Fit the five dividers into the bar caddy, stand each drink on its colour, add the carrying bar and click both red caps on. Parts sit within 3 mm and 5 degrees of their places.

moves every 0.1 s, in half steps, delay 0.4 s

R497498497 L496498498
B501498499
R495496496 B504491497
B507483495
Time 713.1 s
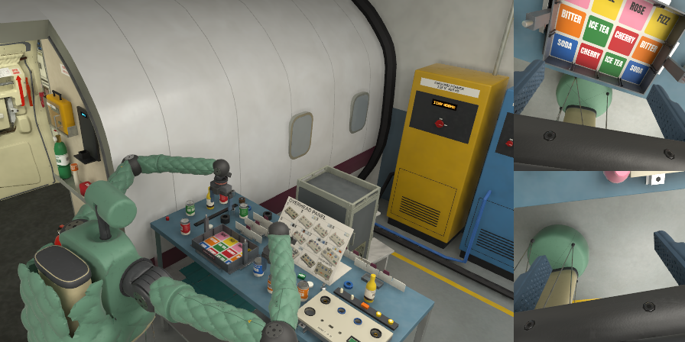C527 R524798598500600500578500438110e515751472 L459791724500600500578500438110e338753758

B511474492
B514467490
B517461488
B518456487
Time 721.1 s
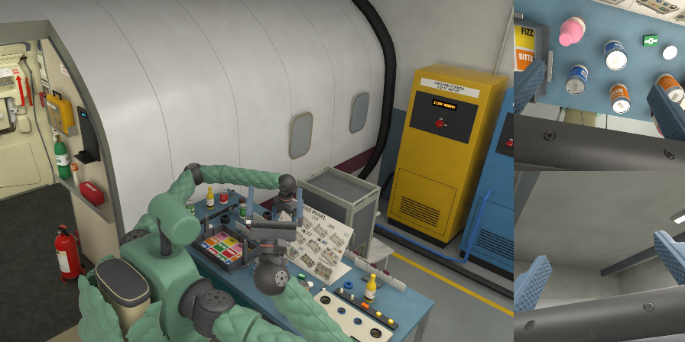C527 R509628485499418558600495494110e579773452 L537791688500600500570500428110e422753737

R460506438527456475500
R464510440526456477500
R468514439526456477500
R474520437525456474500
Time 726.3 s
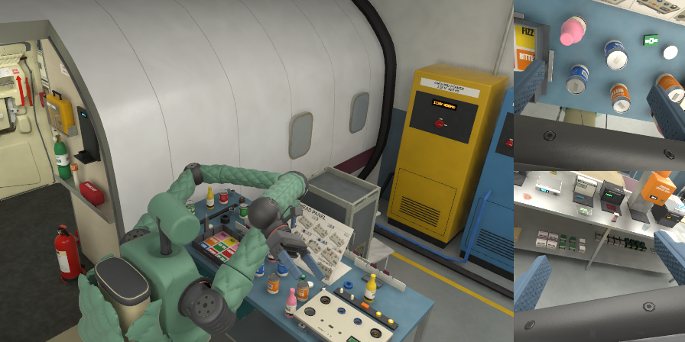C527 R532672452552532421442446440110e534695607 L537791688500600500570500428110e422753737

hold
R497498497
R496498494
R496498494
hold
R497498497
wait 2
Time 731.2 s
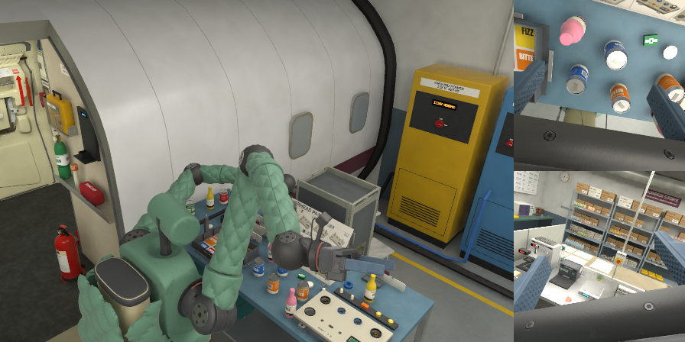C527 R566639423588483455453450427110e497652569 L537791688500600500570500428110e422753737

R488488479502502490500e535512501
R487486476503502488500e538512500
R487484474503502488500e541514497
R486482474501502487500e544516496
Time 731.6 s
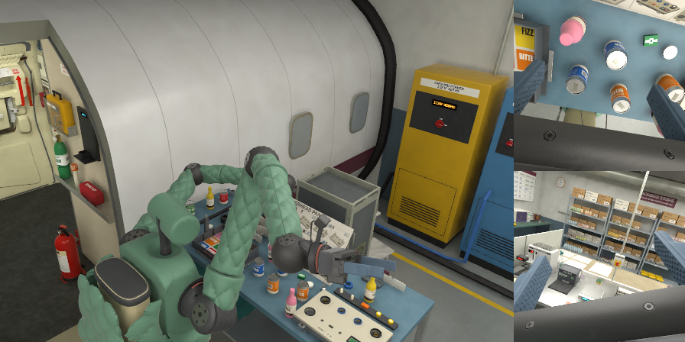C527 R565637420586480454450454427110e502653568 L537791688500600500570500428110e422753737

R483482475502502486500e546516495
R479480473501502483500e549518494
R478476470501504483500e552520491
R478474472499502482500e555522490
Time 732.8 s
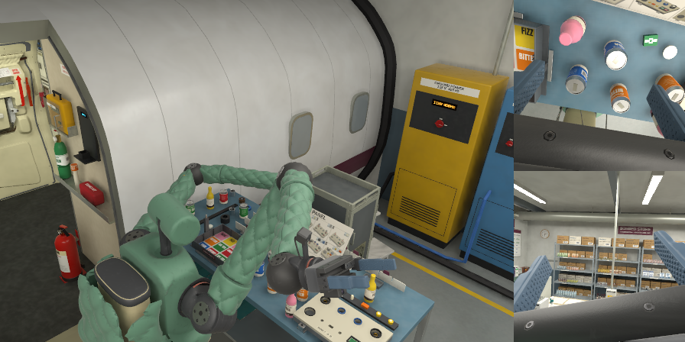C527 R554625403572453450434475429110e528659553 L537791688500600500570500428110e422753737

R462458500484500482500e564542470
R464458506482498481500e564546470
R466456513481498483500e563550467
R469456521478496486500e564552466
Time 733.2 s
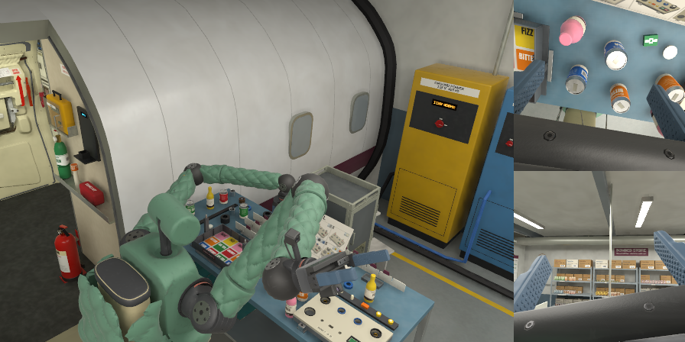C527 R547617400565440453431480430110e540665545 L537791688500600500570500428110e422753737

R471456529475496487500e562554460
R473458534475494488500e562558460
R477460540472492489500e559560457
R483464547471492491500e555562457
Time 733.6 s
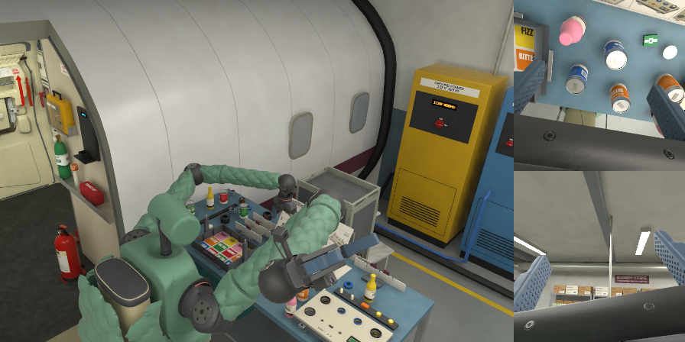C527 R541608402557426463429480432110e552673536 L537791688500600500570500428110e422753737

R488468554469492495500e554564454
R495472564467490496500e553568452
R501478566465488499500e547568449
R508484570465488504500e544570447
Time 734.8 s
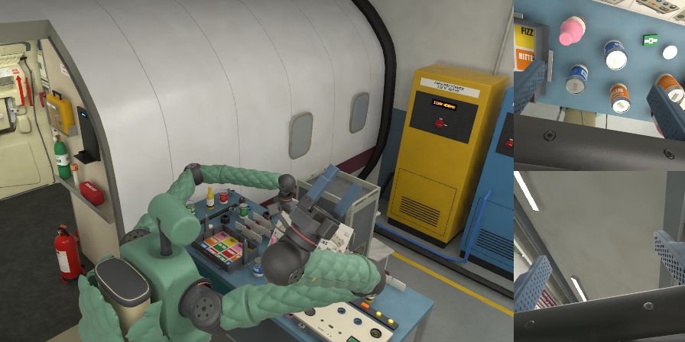C527 R543595441557425532445436446110e579708496 L537791688500600500570500428110e422753737

R536530571474492523500e500566432
R547542576474490528500e498566433
R555558587472488531500e497574435
R564580611467484538500e495576438
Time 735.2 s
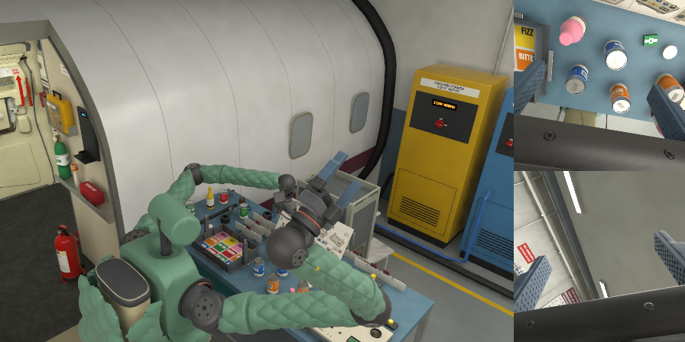C527 R549600458564442550458419459110e580721480 L537791688500600500570500428110e422753737

R571604634461478546500e494576445
R568624641457474551500e494572451
R557638630458476553500e490566454
R546648616457478555500e488564455
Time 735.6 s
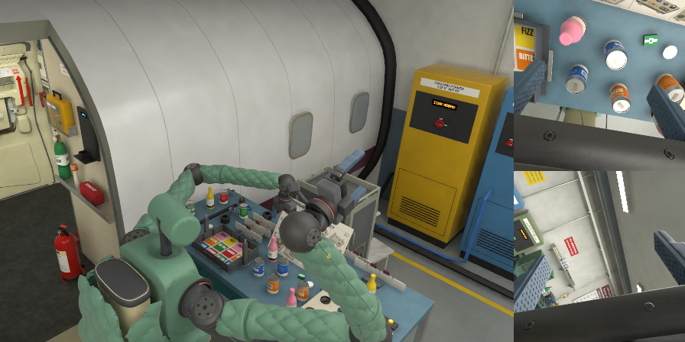C527 R561611476570469564481405475110e579733465 L537791688500600500570500428110e422753737

R536650595461478557500e484556458
R534660595461482566500e484550462
R536654609466492570500e492536479
R540628628475506564500e504516502
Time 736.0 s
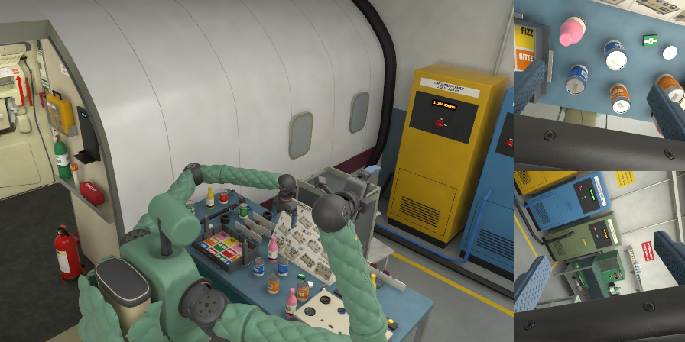C527 R576640505560517578521402505110e577747454 L537791688500600500570500428110e422753737

R541598637484518554500e517500525
R537584636488526545500e526494540
R534586632488530541500e527494543
R528588623490530537500e525496542
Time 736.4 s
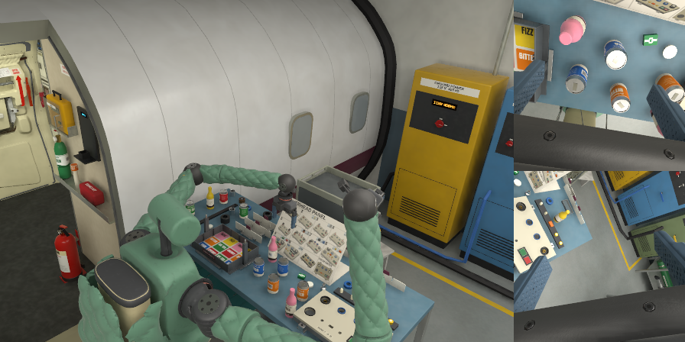C527 R585674528533561572562429531110e574757447 L537791688500600500570500428110e421753737

R521592613489532534500e523494541
R517594602488532532500e521494540
R512598600487532529500e522494543
R507598591487530525500e521498540
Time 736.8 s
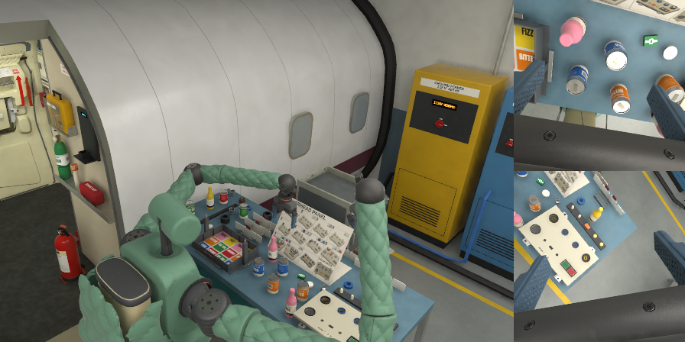C527 R594695558522577560588458522110e578756454 L537792688500600500570500428110e421753737

R503596580487530523500e518496537
R502600573486530522500e516494536
R498598563486530520500e516494538
R495594555485530518500e516498536
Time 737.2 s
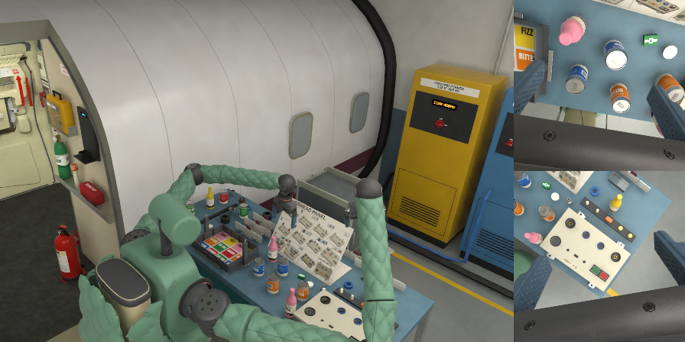C527 R599717580515587547598482502110e583754462 L537791688500600500570500428110e422753737

R494590548486528516500e516496538
R492590542487526514500e515500535
R491584533486526511500e514502533
R489582530487524509500e513498534
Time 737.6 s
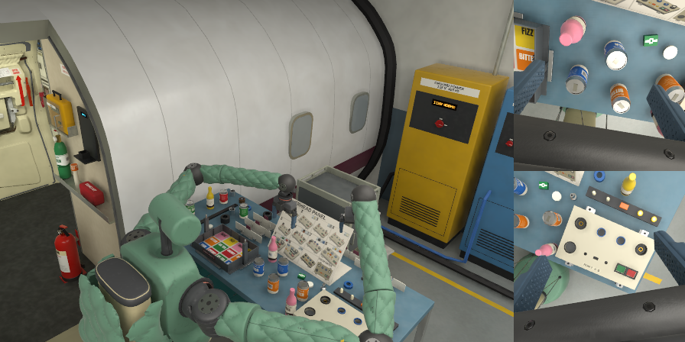C527 R600740596510594534598497480110e586753468 L537791688500600500570500428110e421753737

R488576525488524508500e512498532
R489572519488522508500e511498529
R488568517488522508500e511498529
R490562513489520506500e510500527
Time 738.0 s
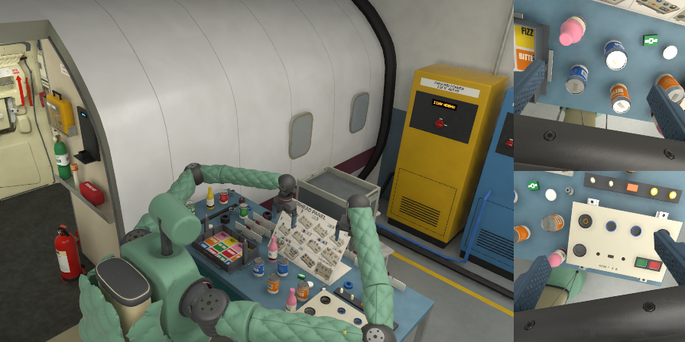C527 R599760605505597522591504460110e588752474 L537791688500600500570500428110e422753737

R489558510491518505500e508498526
R490552507492516503500e508500526
R489544504492514503500e508500526
R489538504492512503500e508500521
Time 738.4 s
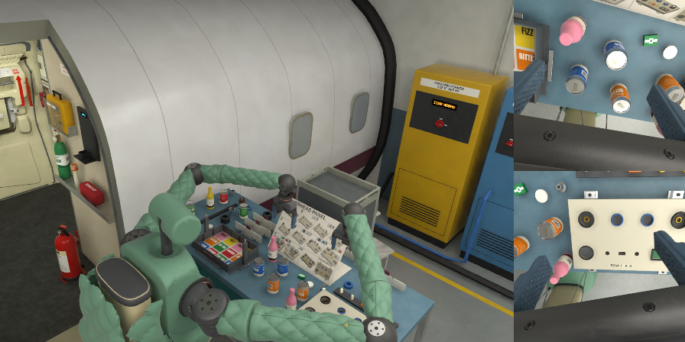C527 R597777609503599512583504444110e590751479 L537791688500600500570500428110e422753737

R490532502493510501500e507500523
R491528500496510500500e506500520
R493522501496508500500e507504519
R494516499497506501500e505500518
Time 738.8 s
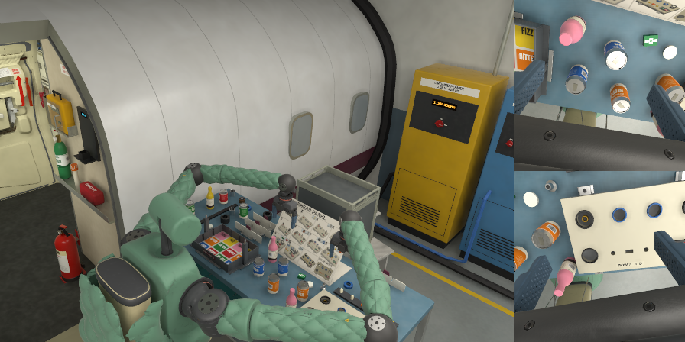C527 R595789610501600505575503434110e591751482 L537791688500600500570500428110e422753737

R494512499497504501500
R496504500
hold
hold
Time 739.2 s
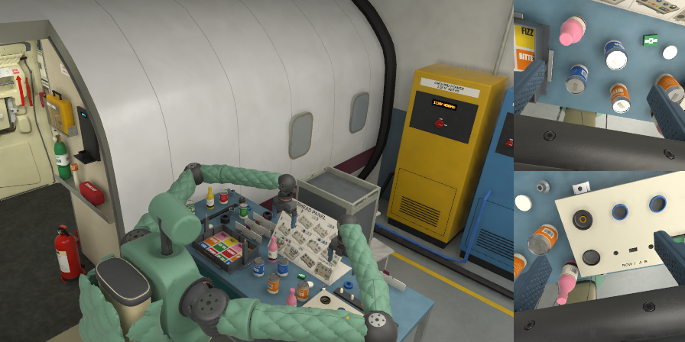C527 R594795611500600501571500429110e591750484 L537791688500600500570500428110e422753737

hold
hold
hold
R497494501
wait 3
R509504509500494500460 L488498521500508500460
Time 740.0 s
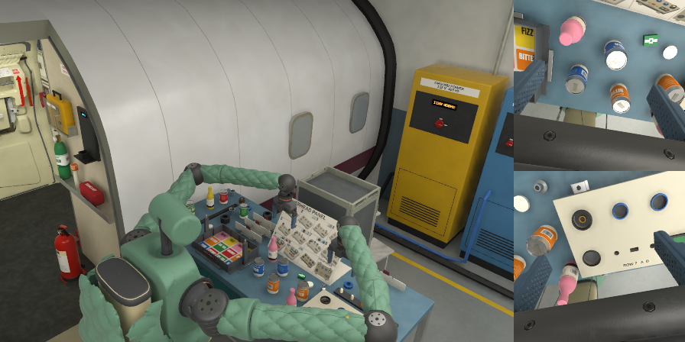C527 R594797611500600500570500429110e591750484 L537791688500600500570500428110e422753737

R524510520500484500460 L480498548500516500460
R540518532500472500460 L469500578500526500460
R552524539501466498460 L463500595500534500461
R559526540501462498460e514508555 L459500604500536500500e451516515
R557526539500462500500e515506559 L460500603500536500500e450510512
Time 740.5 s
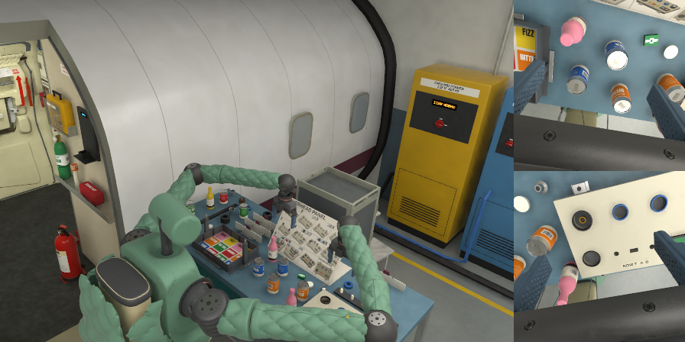C527 R595797611500600500571500430110e592750485 L536791689500600500568500427106e420753737

R558526537500462500500e515510564 L460498603500536500500
R557526539501462498500e514514561 L461500601500538500500
R559526540501462498500e513516563 L460500603500538500500
R558524542501462498500e512514569 L460498603500536500500
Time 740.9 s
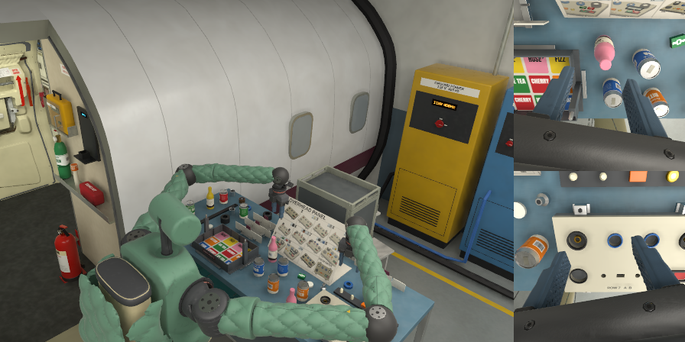C527 R606803620500600500586500449055e594752493 L530792709499600500549500413045e409756741

R558526542501462498500e510514569 L460498603501536498500
R559526540501462498500e510518570 L458500606503536499500
R557526539501462498500e509518577 L459500604502536501500
R559524540501462498500e506516578 L462500603500538500500
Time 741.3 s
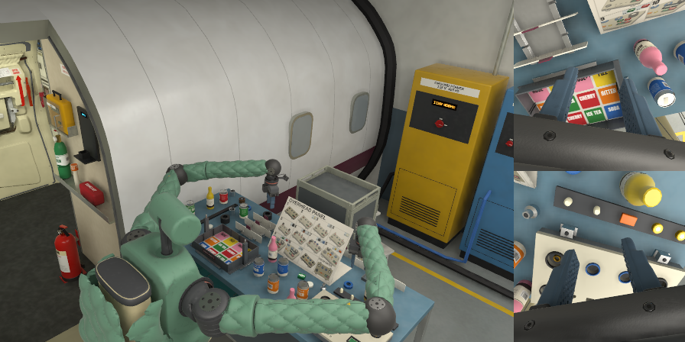C527 R620809628499600500597501476047e596754503 L522792732499600499523500403046e397758744

R560526541501462498500 L462500602500538500500
R559526540501462498500 L461500601503536499500
R557526539501462498500 L462498597503534499500
R557524539501462498500 L466498588500532500500e513504500
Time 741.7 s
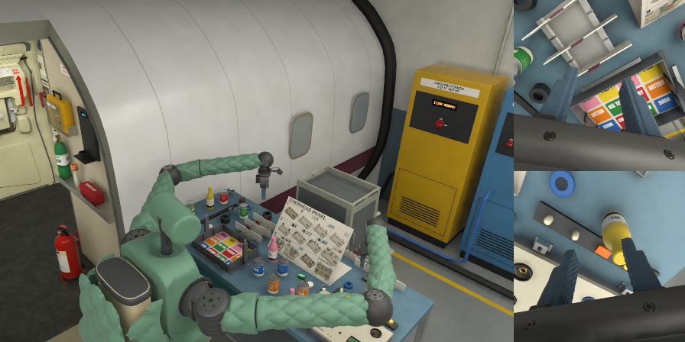C527 R633816637499600500600501505047e598756515 L513793755499600500496500400046e388760745

R557524539501462498500 L473498569500526500500e516500499
R557526539501462498500 L479496550502518501500
R556526537501464498500e489526605 L488496525502510501500
R553524533500468500500 L496496505
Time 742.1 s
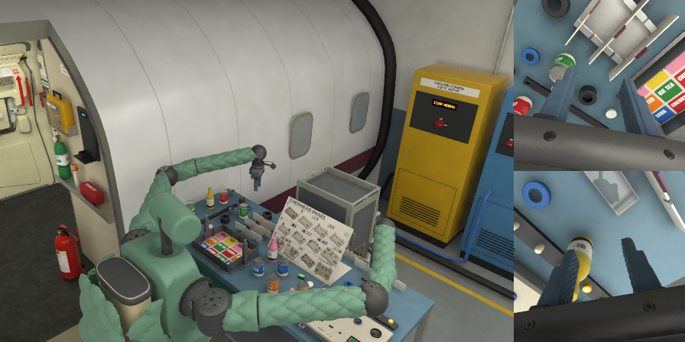C527 R647822647500600500594500534047e598760528 L505793778500600500468500405046e384762745

R541514525501474498500
R527512517501480498500
R513504506501490498500
R502498501
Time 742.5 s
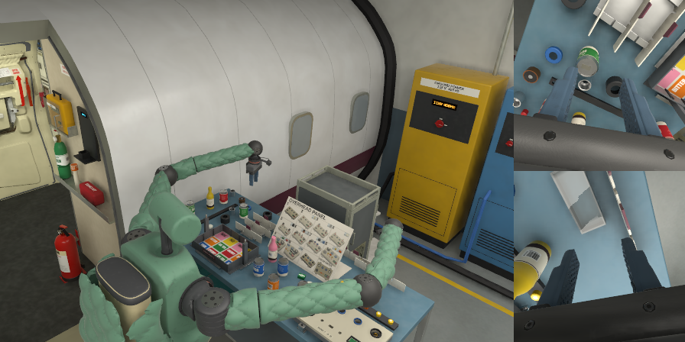C527 R660829656500600500580500560047e597764544 L501794790499600500454499411046e383761745

hold
hold
hold
hold
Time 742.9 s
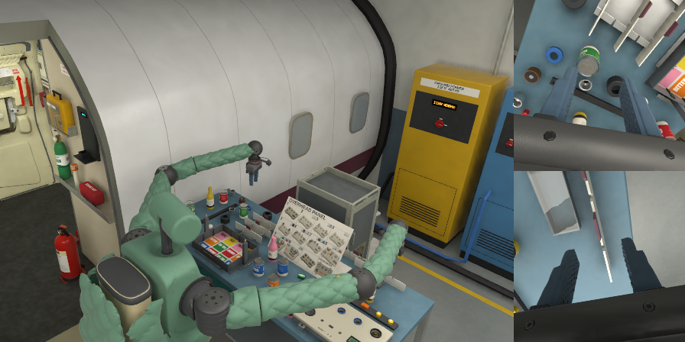C527 R667832661500600500570500571047e596767554 L501794790499600500454500411046e383761745

R502498496 L500496496
L501494494
hold
hold
hold
